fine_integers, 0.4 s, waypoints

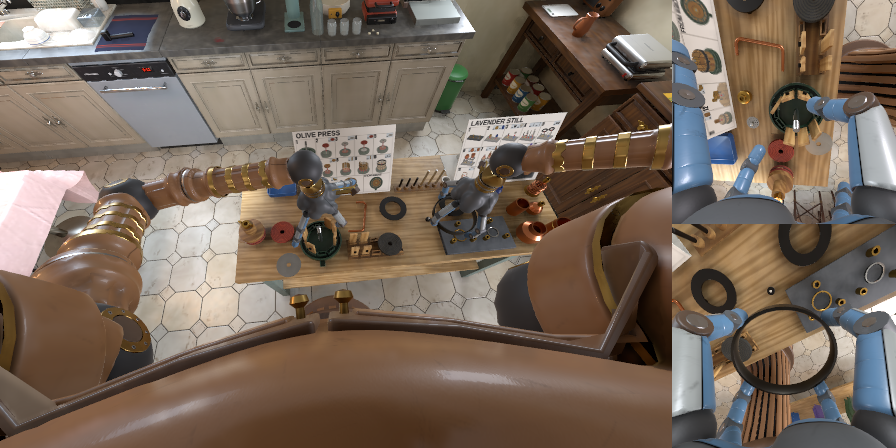R 421 -463 1022, 0 0 -100, -96 -27 0, 140, tips 0 -79 180, 79 0 179, 0 80 179, -80 0 179. L 467 -13 1036, 9 -14 -99, -75 -67 2, 94, tips 0 57 179, 144 0 160, 0 -57 179, -146 0 157. Base. Camera 97 -10 1743, 42 -4 -91, -11 -99 0
42118,-46320,102170,-25025,18986,8,14016,0,-7932,17970,7946,29,17877,20,8044,17905,-8001,-8,17897,46738,-1324,103599,27821,-12421,2089,9374,0,5669,17901,14377,0,15962,-4,-5665,17902,-14628,12,15729,0,0,0

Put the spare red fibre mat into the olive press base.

42125,-46320,102238,-25036,18996,-7,12527,-100,-6128,17918,4646,336,17475,-177,4346,17506,-4209,478,17393,49702,10386,102347,28595,-11771,1182,9488,0,5738,17915,14699,0,15644,47,-5642,17930,-14702,13,15712,9,-3,0
